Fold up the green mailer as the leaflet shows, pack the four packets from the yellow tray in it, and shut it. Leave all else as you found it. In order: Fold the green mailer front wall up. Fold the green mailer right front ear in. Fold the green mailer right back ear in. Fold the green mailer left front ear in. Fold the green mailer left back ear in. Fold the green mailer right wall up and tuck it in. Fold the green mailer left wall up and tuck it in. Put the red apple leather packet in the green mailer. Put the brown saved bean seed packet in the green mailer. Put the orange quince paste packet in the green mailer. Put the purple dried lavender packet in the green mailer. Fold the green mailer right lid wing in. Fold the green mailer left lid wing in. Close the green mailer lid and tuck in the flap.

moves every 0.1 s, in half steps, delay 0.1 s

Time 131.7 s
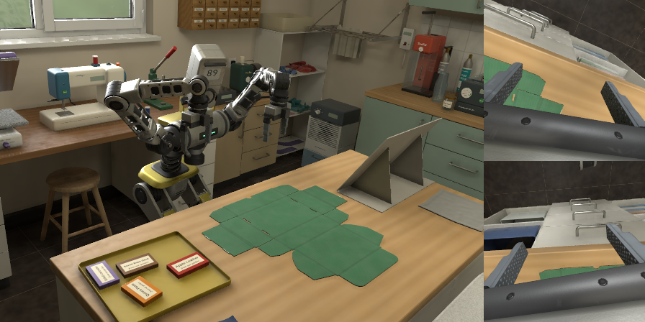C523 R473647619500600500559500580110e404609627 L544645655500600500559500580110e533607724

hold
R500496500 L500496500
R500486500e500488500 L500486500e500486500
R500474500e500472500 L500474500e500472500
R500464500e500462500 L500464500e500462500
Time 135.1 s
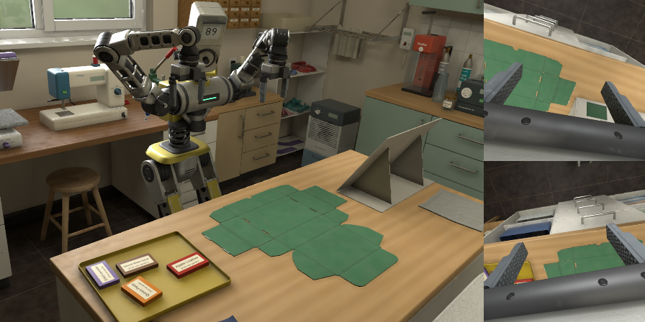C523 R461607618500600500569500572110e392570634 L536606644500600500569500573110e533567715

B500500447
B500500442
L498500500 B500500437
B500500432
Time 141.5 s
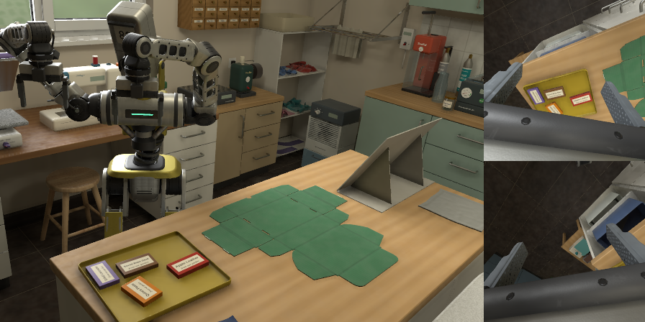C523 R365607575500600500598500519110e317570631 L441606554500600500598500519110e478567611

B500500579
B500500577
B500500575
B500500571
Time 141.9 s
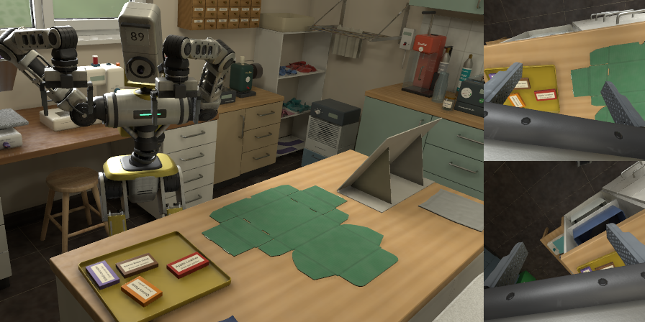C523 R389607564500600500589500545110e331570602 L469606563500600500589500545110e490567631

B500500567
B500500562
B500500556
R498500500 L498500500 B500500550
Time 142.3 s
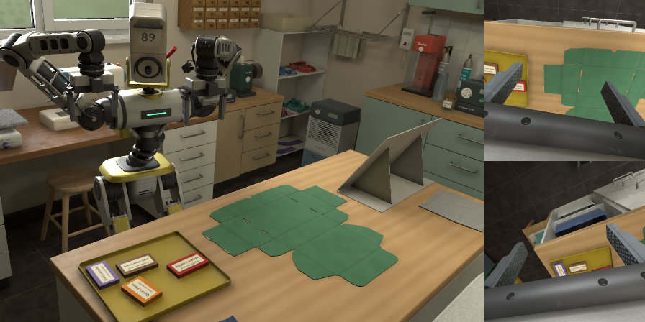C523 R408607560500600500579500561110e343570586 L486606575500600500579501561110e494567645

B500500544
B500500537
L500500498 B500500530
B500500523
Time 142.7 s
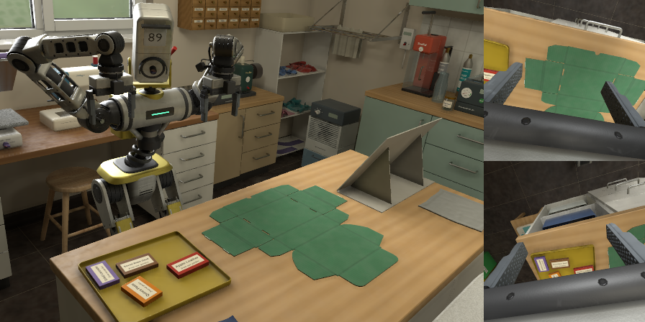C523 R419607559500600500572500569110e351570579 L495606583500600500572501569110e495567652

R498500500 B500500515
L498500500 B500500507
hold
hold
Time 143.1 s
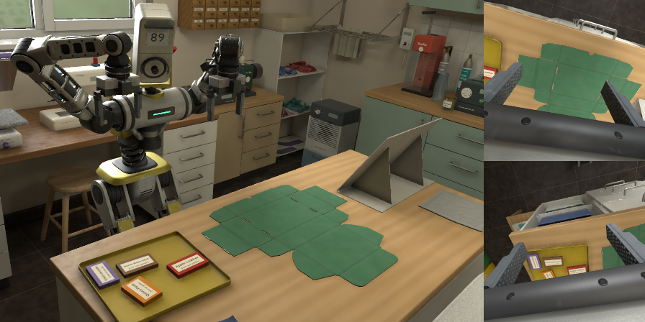C523 R423607559500600500570500572110e355570576 L497606585500600500569500572110e496567656

hold
hold
L530524495500462500500
L559548491498422498495
L571558490498410500500e536522497
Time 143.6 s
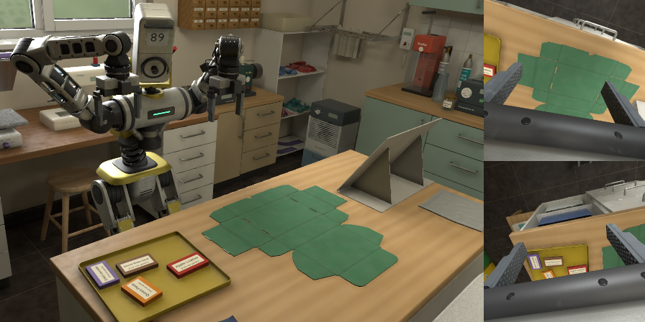C523 R422607560500600500570500572110e354570576 L500608585500600500561500579110e496568656

L569556490498410500500e548532494
L569554490498408498500e550538494
L569556490498408498496e539536492
L569556490496408500500e535538491
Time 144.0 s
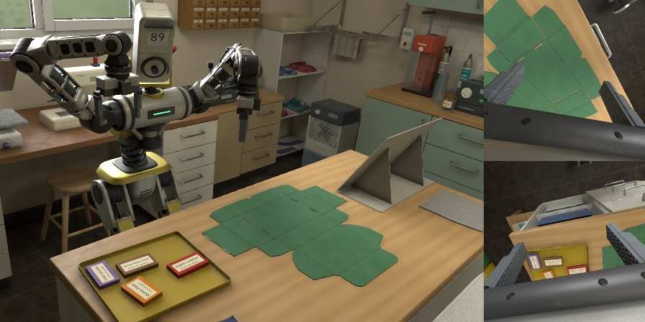C523 R423607559500600500570500572110e354570576 L515620583501600499496501600105e505574654

L567554490496408500500e535542491
L569554490496410500500e533544489
L569556490496410498496e531546485
L569556490496408498500e527550484
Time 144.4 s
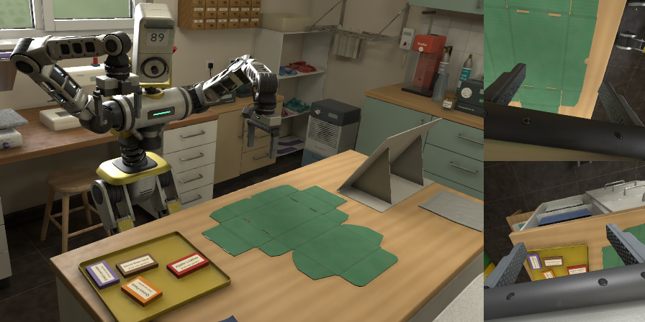C523 R423607559500600500570500572110e354570576 L532634580502600497427503569097e515586651

L567556490496408500497e520550478
L567554490496410502500e516554475
L569556488494410501500e511558471
L569556488492408499500
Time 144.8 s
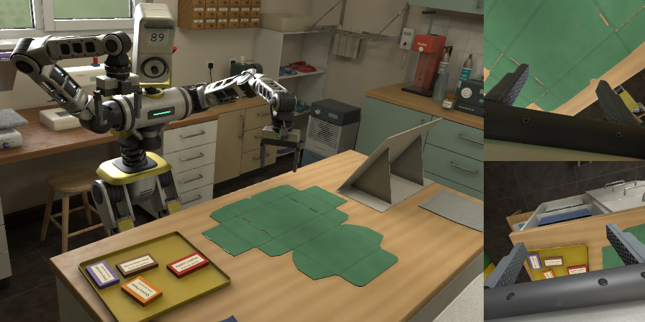C523 R423607559500600500570500572110e354570576 L545645578503600497401503515094e518595647

L569556490490410499496
L569554490484410497500
L563552490479416494500
L540532494486448495500
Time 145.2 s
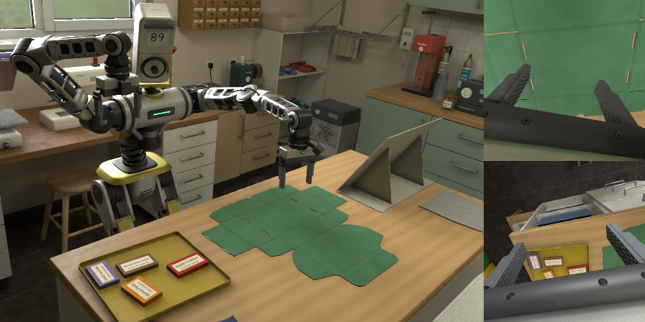C523 R423607559500600500570500572110e354570576 L562659576508599490419501441090e520608643

L514510497494482499500
hold
hold
hold
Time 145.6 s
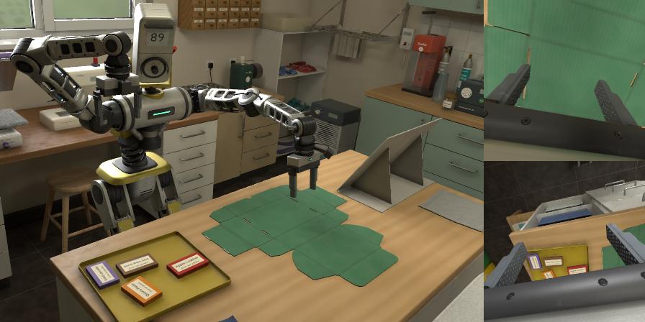C523 R422607559500600500570500572110e354570576 L566661575511599487430499429090e520609643

hold
hold
R498500498500504500500
R493502495500508498500
R489502491500514496500
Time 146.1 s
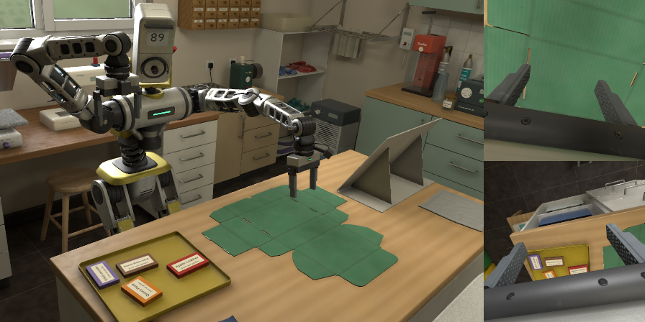C523 R422608559501600500572500570110e354570576 L566661575511599487429499429090e520609643

R485504487500520496500
R483506485502526496500
R480508484501530494500e476522496
R476510480501536492500e471526495
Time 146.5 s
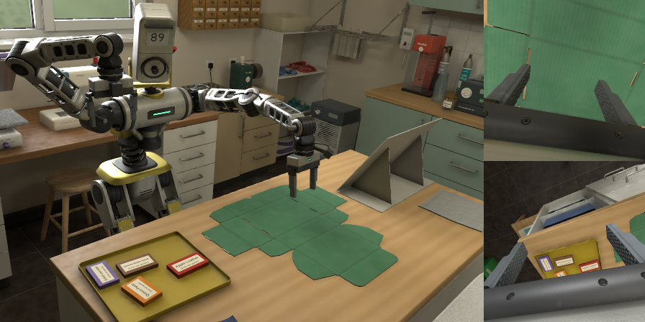C523 R418609556505600500583496555110e349574576 L566661576511599487429499429090e520609643

R472512478503540492500e467530495
R472516478505544492500e467532495
R472520476505548492500e467536495
R474524476507552489500e465542493
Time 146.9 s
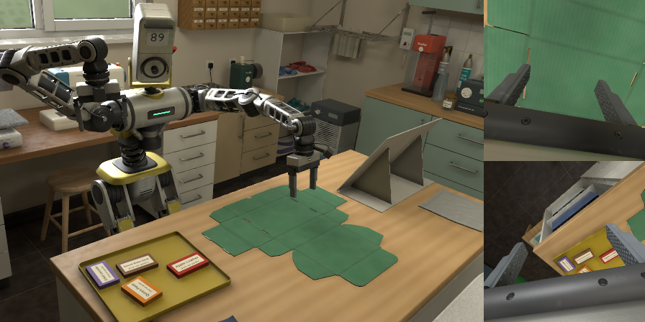C523 R413612552511599501595490529110e344579575 L566661575511599487429499429090e520609643

R476530478509554489500e467548491
R478534480513554491500e471552487
R482538481515556491500e473556484
R488542481515558491500e476560482
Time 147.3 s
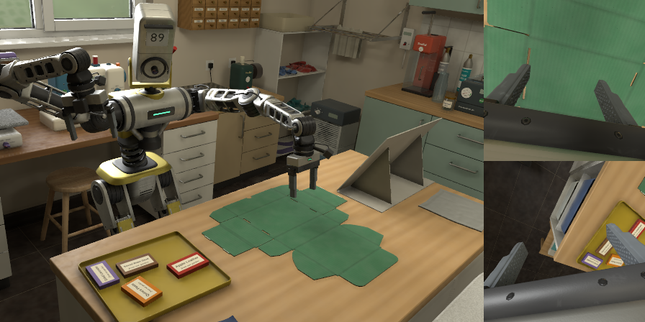C523 R407620546521598503596480482110e335592572 L566661575511599487429499429090e520609643

R497544484517558492500e482560479
R505546488519556492500e490562477
R513548493522556494500e496564472
R524548496524554494500e503562470
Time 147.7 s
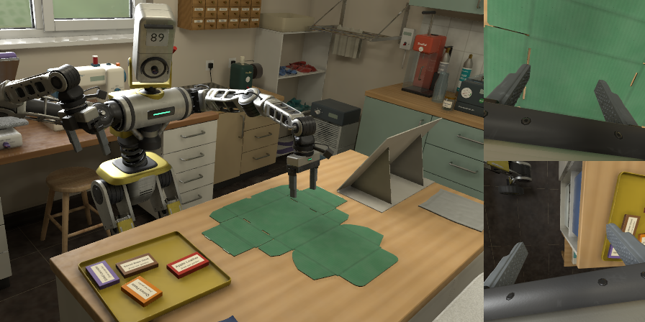C523 R408630544529596507578481440110e332606567 L566661575511599487429499429090e520609643

R532546499524552496500e509562467
R541544504522550498500e519562462
R549540510522550500500e528556457
R556536515522548502500e536548459
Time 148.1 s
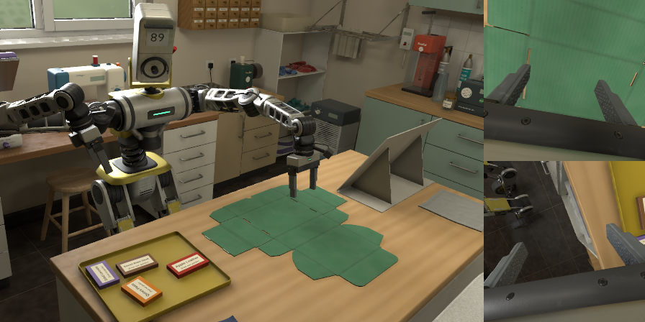C523 R417640544534593511549493413110e337619559 L566661575511599487429499429090e520609643

R560530519518544502500e542542458
R562526525516542505500e549534460 Le500500502
R565522528514540505500e553524459
R567516530512540505500e557514461
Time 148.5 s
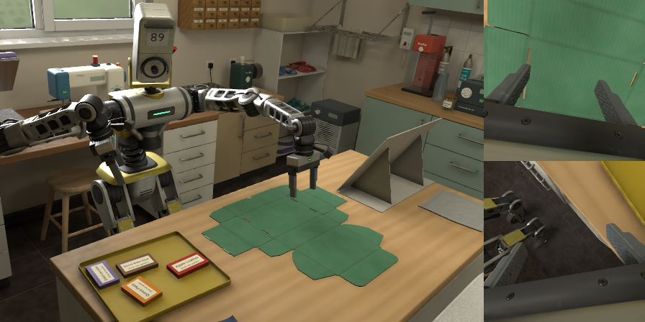C523 R431645550535593512519506402110e347627550 L566661575511599487429499429090e520609643

R563514535510538505500e559506465
R561508537507536505500e563498466
R557506537503536506500e563492468
R554504537500536504500e564484474
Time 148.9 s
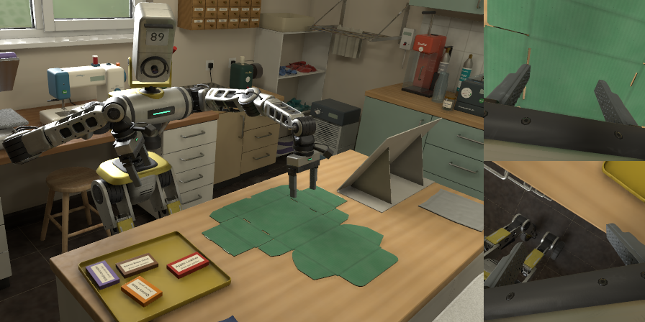C523 R443648556534594509494511401110e358628544 L566661575511599487429499429090e520609643

R550502538498534502500e560476479 Le498498500
R545502536498532502500e561468485
R539502533496532500500e555466489
R533500531494530499500e554466493
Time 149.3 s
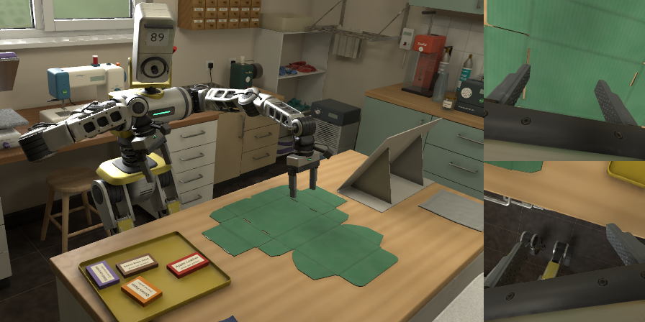C523 R453648564532595499469509405110e372623539 L566661575511599487429499429090e520609643

R529500528492528499500e550464496
R524500524492528497500e546464500
R522500520492526497500e540462502
R518500519492524495500e537462505
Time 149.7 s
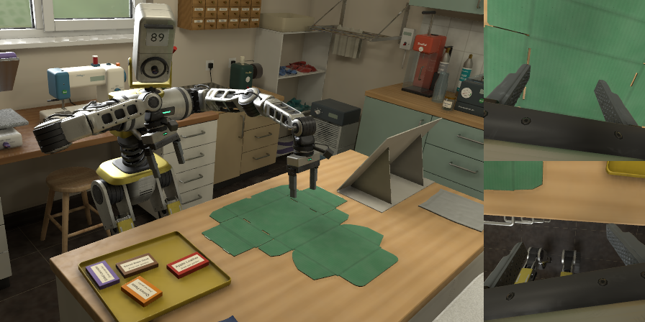C523 R460648571532593484447503415110e385613538 L566662575511599487429499429090e520609643

R515500515492522495500e533462507
R511500511492518495500e529470507
R509502509492516495500e525472508
R507500507493514495500e519474508
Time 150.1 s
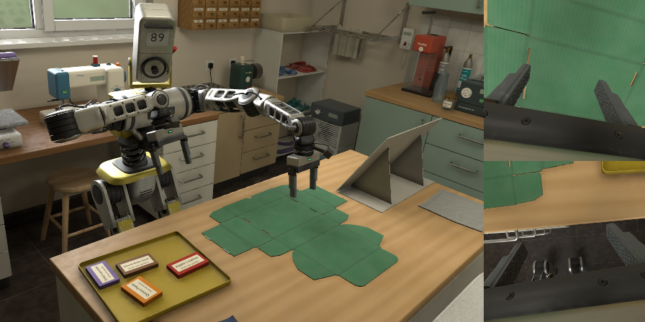C523 R463649573533591473435501424110e391605540 L566661575511599487429499429090e520609643

R507500505495512494500e513478507
R504500504496510496500
R504500502496506498500
R502500502498504498500
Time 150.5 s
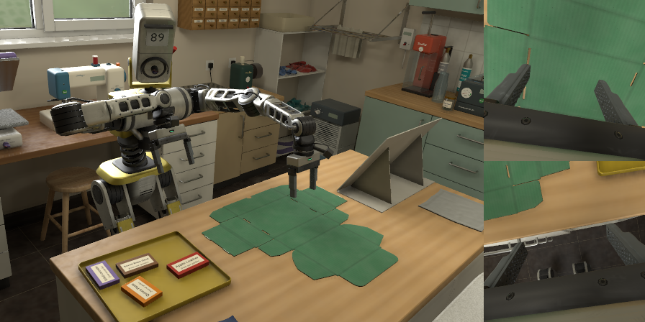C523 R464649574533589468430500429110e394602541 L566661575511599487429499429090e520609643

hold
hold
hold
R531514531500500500472e551486512 L504522498500500498500
R560526565500500500460e605480527 L508548497
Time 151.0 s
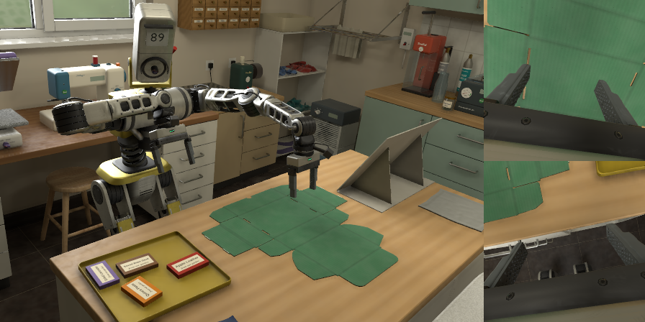C523 R464649575533588467429500430110e399601542 L566662575512598487429499429090e520610643

R573530578500500500460e624488539 L508570499
R571530578500500500460e616496544 L504574500
R569530576500500500467e609500553 L498570498500502502500
R571530576500500500468 L498562500
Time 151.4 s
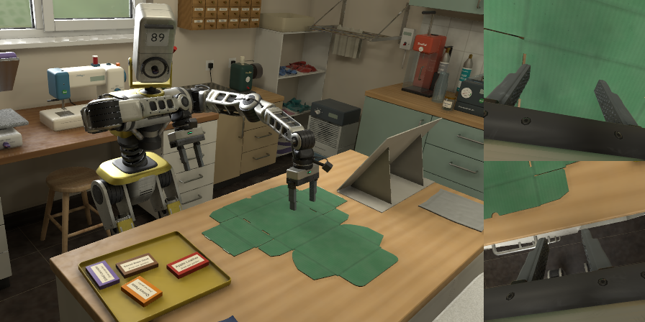C523 R480655592533588466429500430028e425599552 L567676575512599487429499430090e521617642

R571530578 L500544498500500500500
R567528572 L498528502502500500500
R542518544 L483520518509500507500
L467520533515500515500
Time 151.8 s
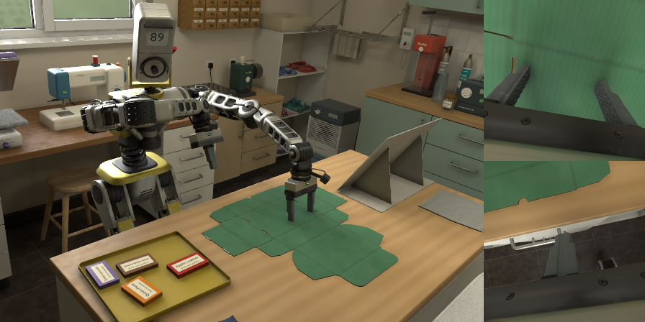C523 R494662608532588466429499430000e442602565 L567683575512599488429500430090e521619642

L456520544513500513500e534480543
L454520546e544470566
L454520546e538470565
L454520546
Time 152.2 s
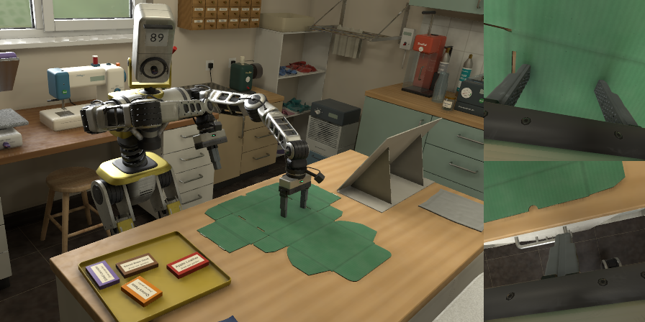C523 R494662608533588466429500430000e441602565 L559683583506600493429500429090e529612653

L452520548
L452520550
L452520550e518488547
L454520548e518498547
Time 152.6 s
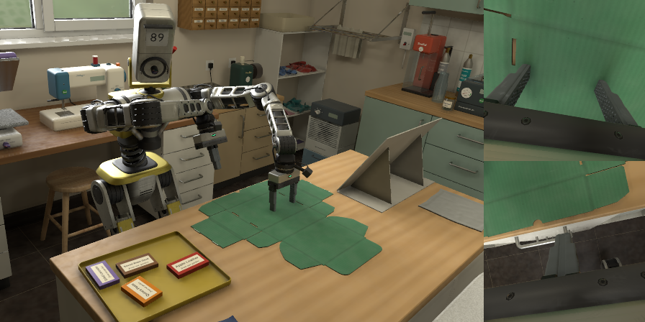C523 R494662608533588466429500430000e441602564 L550683592506600493429500429090e532606664

L454520548e516498543
L456516546
L471500533
L489482515
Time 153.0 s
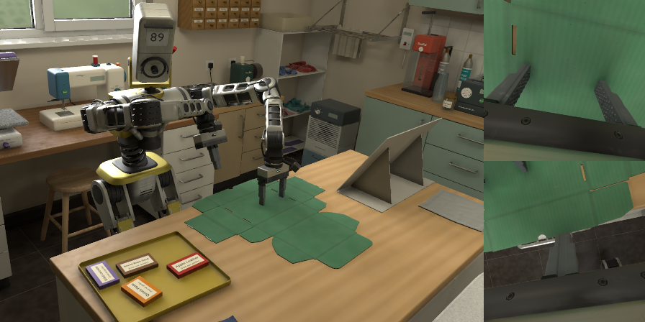C523 R494662608533588466429500430000e441602564 L543683599507600493429500430090e534604670

L517472484
L535472465
L542478456
L540480458
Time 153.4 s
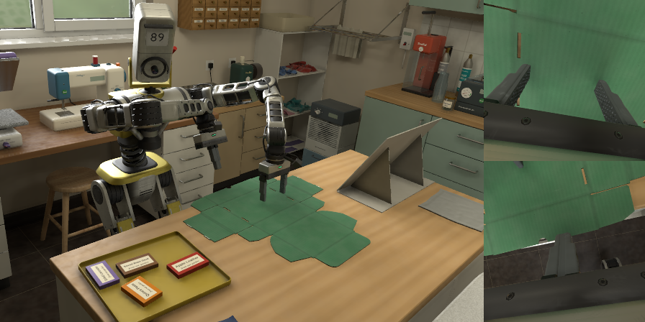C523 R495662608533588466429500430000e441602565 L545679597505600495429500430090e534604669

L524488474
hold
L502500500
hold
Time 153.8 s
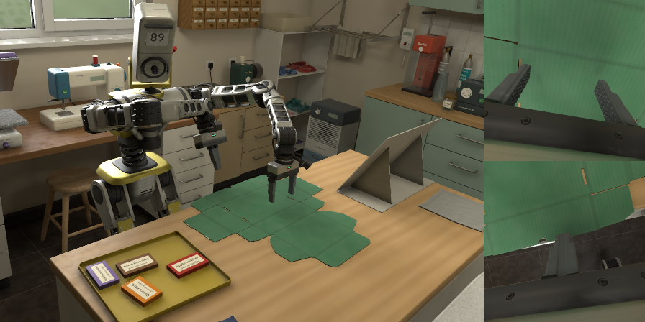C523 R495662608533588466429500430000e441602564 L550676591505600495429500430090e532606663

hold
hold
R511528531489498489500 L494524505500496500500
R522556564478496476500 L491546511500492500500
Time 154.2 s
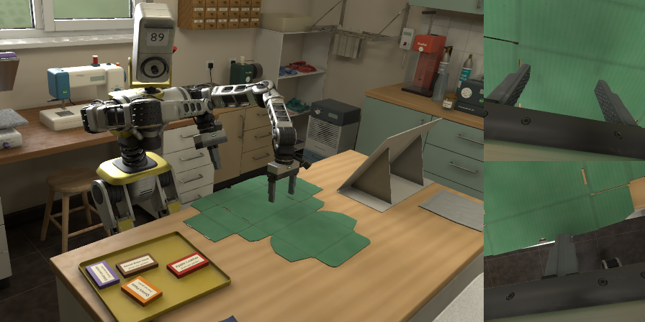C523 R495662608534588466429500430000e441602564 L551676591505600495429500429090e532606663

R527568578473494472500 L495546510500494500500
R526566570476494474500 L498528502
R526566544484496483500 L498522498
R530566517491498491500e526546540 L498528500
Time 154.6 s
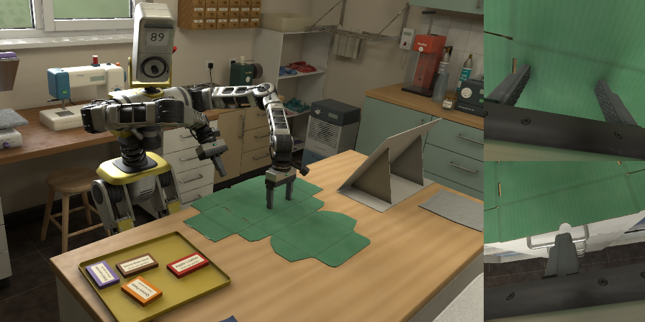C523 R500677624551572452432500427000e455606584 L550683593505600495432500427090e533608663

R532558495e513554507 L498530500
R529546485e505556490
R526526480e498538480
R522508480e497524484
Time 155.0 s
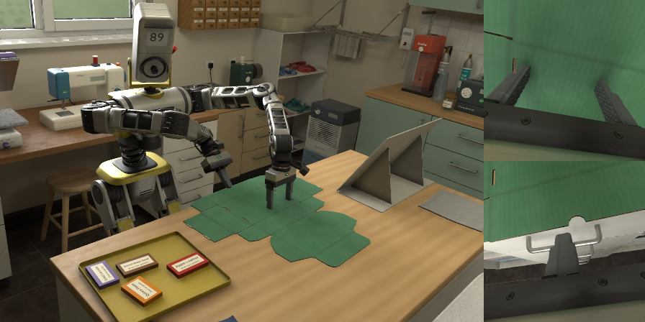C523 R506688623552569451432499427000e459617588 L550683593506600495432500427090e533609664

R517490486
R511476489
R511466489
R517460484
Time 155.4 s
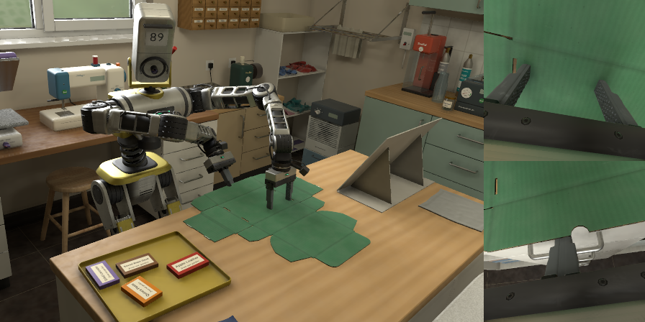C523 R509684621552570451432500426000e458618585 L550683593506600494432500427090e533609663

R524458476
R531456469
R537460467
R541468462
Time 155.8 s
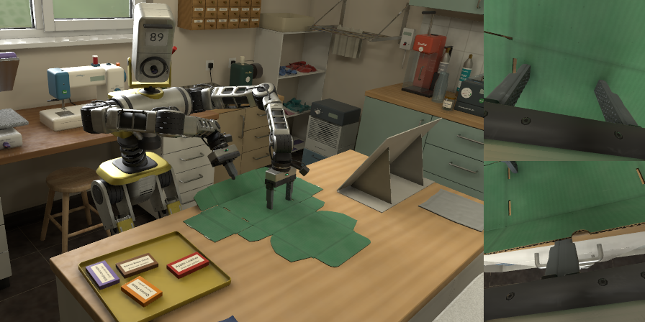C523 R514675616552570451432499426000e456614581 L550683593506600495432500427090e533609663

R544478458
R546488456
R546504456
R542516458
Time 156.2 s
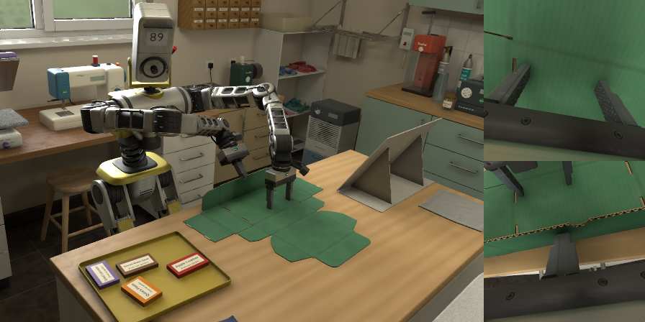C523 R523673608552570451432500426000e455613579 L550683593506600494432500427090e533609663

R535524463
R526522474
R504504496
R479482516
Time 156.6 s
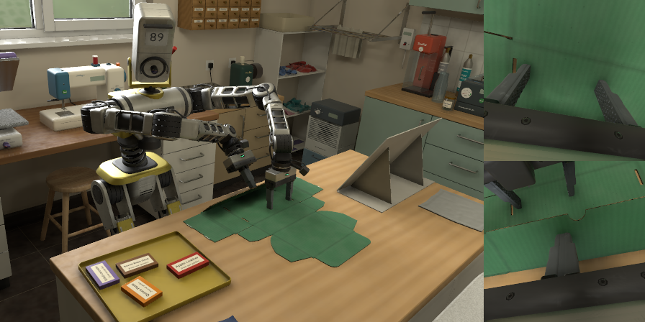C523 R527675605553570451432500427000e455615578 L550683593506600494432500427090e533609663

R467480531
R461488534
R452500528506498499500e493486493
R441506513514496499500
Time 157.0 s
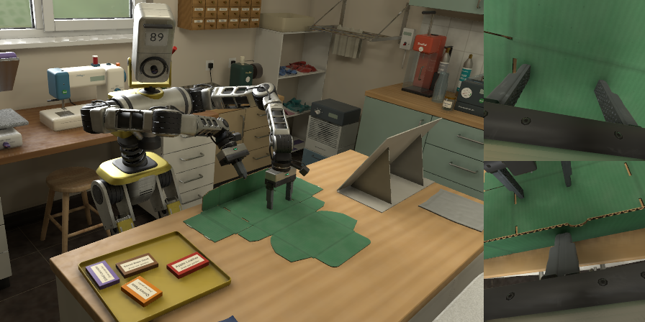C523 R518672612553570453433501426000e454612578 L550683593506600494432500427090e533609663

R425504489524494500500
R411500468534490501500
R411504452541488506500
R418512441543488512500
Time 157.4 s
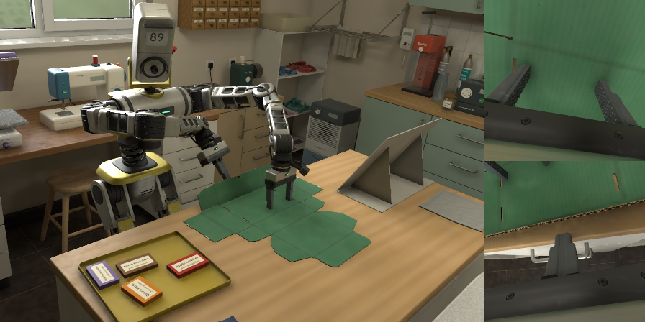C523 R499672606555579473438518424000e438613557 L550683593506600494432500427090e533609663

R430522430544486520500e354524398
R439526421542486524500e353522423
R442530417542486526500
R449526422540488525500
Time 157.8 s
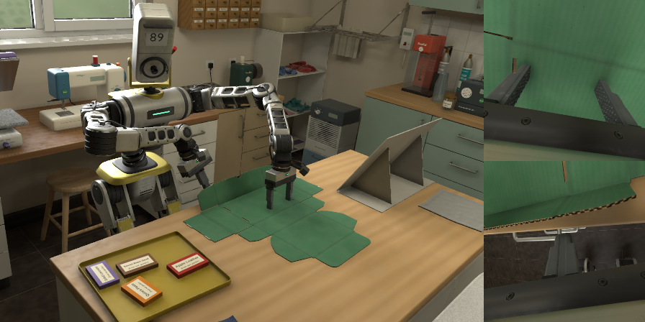C523 R486677592545590501441531425000e415617542 L550683593506600494432500427090e533609664

R470514450525494514500
R490506483508498505500
hold
hold
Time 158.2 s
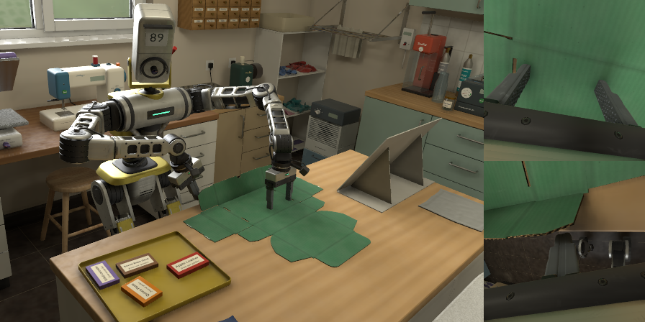C523 R480679584536592517441537428000e399621538 L550683593506600494432500427090e533609663

hold
hold
R506502497
R506504497
hold
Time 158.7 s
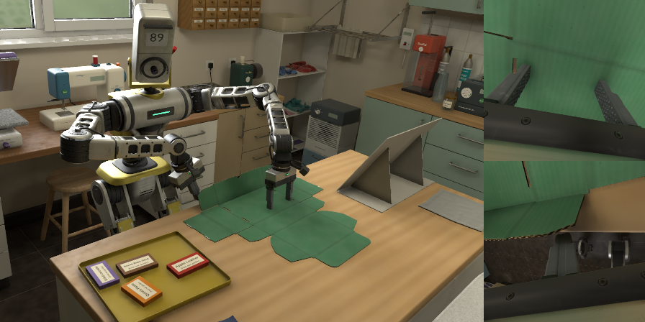C523 R481679584536592517441537428000e399621538 L550683593506600494432500427090e533609664

hold
hold
R509492471495500494500
R519482448491498491500
R531476445493498493500
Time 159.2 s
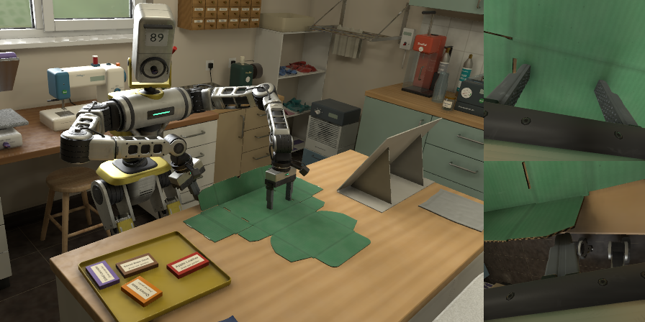C523 R482678580539591515442536427000e397621538 L550683593506600494432500427090e533609664

R540478456
R553482467e533486505
R563486480
R566492496
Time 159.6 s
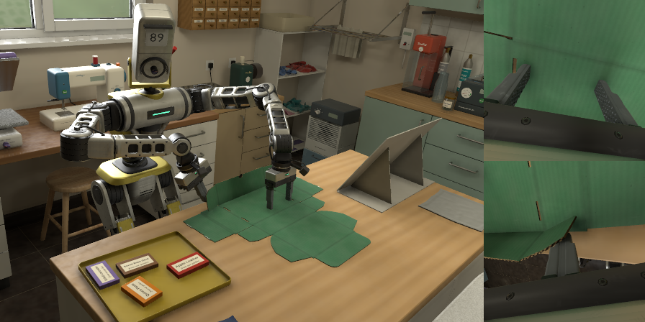C523 R489674572540590514444536426000e400619538 L550683593506600494432500427090e533609664

R565500508
R562508523
R555514533
R542518544
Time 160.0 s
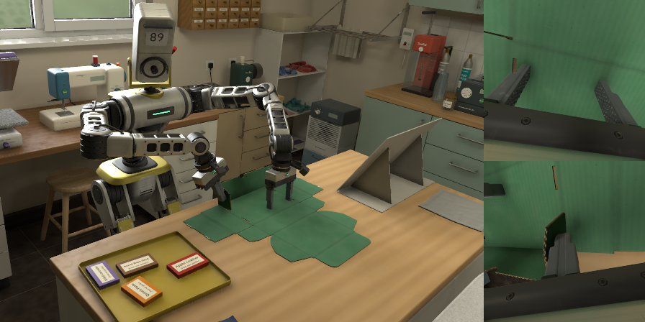C523 R504673575540591513443536426000e417619543 L550683593506600495432500427090e533609663

R529520552
R513520551
R502518544
R497514532
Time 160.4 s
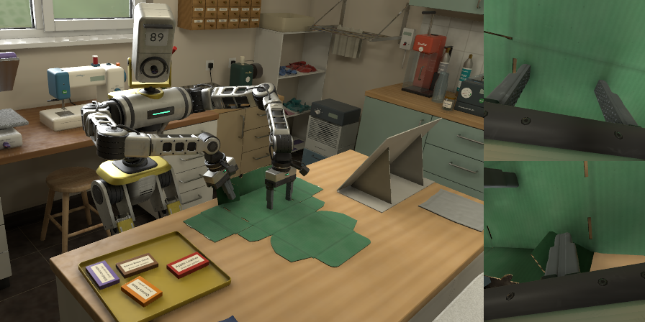C523 R509677586541590513443536426000e423620546 L550683593506600495432500427090e533609663

R496510518
R503500488
R508488455
R503484440
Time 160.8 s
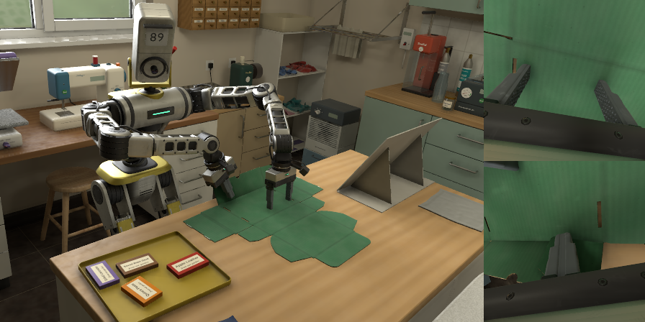C523 R508678588541590513443536426000e424620546 L550683593506600494432500427090e533609663

R491486439
R473486446
R464488451498502502500e456488484
R481492441489504511500e486476497
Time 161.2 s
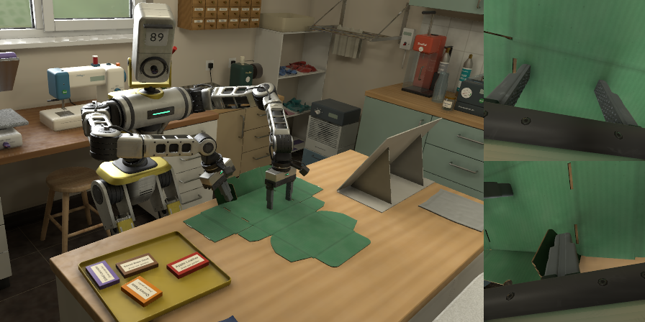C523 R506674576541590513443536426000e416620543 L550683593506600494432500427090e533609663

R507498425478508520500
R528502411468510525500
R538506404466510525500
R542510404474508520500
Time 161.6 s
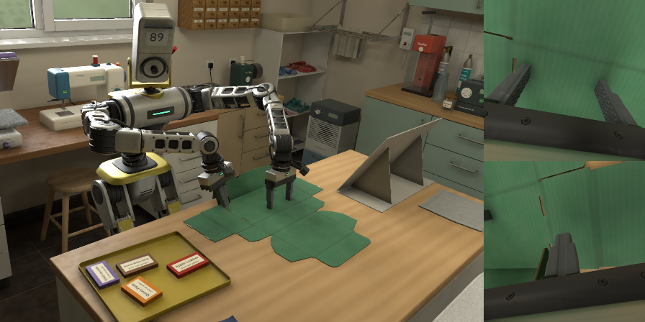C523 R505672561530595497436518425000e419615544 L550683593506600494432500427090e533609663

R542514404483506514500
R542520402491504507500
R542522410
R529516443
